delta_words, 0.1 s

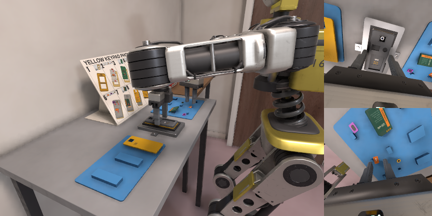R 137 327 862, 0 100 -1, -71 0 70, 30. L -11 325 660, 0 100 0, 42 0 91, 61. Base. Camera 362, -1 39 92, 100 2 0

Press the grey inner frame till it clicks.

R right 0 L up 9 B500500500
